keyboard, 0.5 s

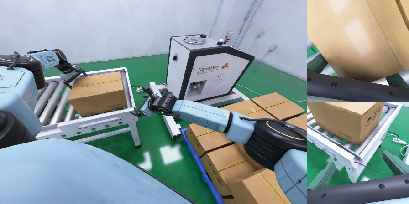R -79 415 385, -64 56 53, 51 -20 83, 110. L -498 431 585, 13 98 14, -45 18 -87, 110. Head 29 46. Camera 1051, 0 72 70, 100 0 0

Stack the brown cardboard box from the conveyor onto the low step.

L> d12 s44 k4 e1 l8
